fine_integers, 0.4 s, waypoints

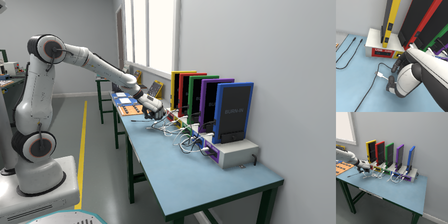R 657 200 43, 15 23 -96, 84 -54 0, 3, tips 24 49 154, 25 85 157, 9 61 105, -14 57 94, -30 55 84. Base. Camera 187 -812 452, 47 83 -30, 88 -48 2
65688,19952,4252,-26272,-14284,-3693,322,2393,4869,15438,2536,8505,15677,898,6137,10511,-1413,5685,9382,-2991,5516,8432,0,0,0

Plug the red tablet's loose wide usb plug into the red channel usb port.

66923,21856,1631,-26862,-13334,-3740,344,2385,4876,15438,2473,8449,15655,888,6164,10475,-1423,5709,9314,-2952,5505,8431,-6,-1,0
